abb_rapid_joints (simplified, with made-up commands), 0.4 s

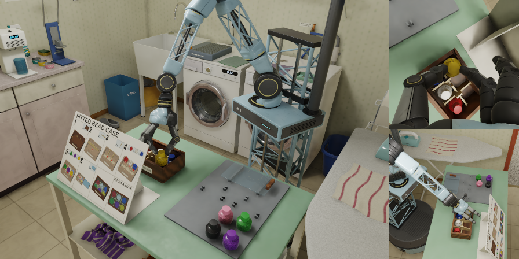R joints 37 28 39 123 20 19 -10, 669 57 947, 30 37 -88, 94 -26 21, 25, tips 0 -26 176, 30 95 176, 0 22 178, -30 96 176. Torso joints 468. Camera 1099 1036 1670, -45 -74 -51, -86 51 1
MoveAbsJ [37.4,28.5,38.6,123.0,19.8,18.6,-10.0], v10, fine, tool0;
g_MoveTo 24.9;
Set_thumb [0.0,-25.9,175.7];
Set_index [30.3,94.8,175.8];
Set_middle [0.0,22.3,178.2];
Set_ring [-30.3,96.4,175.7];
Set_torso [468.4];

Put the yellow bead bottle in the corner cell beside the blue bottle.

MoveAbsJ [36.5,33.2,37.8,123.8,18.9,13.4,-11.4], v150, fine, tool0;
g_MoveTo 10.2;
Set_thumb [0.0,-21.4,174.2];
Set_index [30.3,102.2,172.8];
Set_middle [0.0,15.6,176.0];
Set_ring [-30.3,102.3,172.2];
